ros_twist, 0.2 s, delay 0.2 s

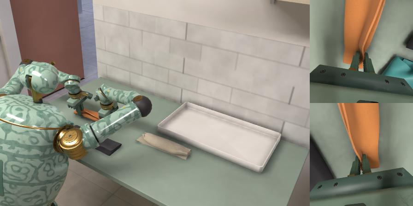R 527 -97 20, 17 1 -98, 98 9 17, 7. L 510 111 23, 19 2 -98, -98 -9 -19, 13. Base. Camera -521 -1063 972, 72 48 -50, 56 -83 2

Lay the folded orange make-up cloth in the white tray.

right_twist: {linear: {x: 0.009, y: 0.000, z: 0.052}, angular: {x: 0.01, y: -0.11, z: -0.03}}
right_gripper: {position: 0.006}
left_twist: {linear: {x: 0.011, y: -0.001, z: 0.052}, angular: {x: 0.02, y: -0.11, z: -0.03}}
left_gripper: {position: 0.009}
cmd_vel: {linear: {x: 0.000, y: 0.000}, angular: {z: 0.00}}
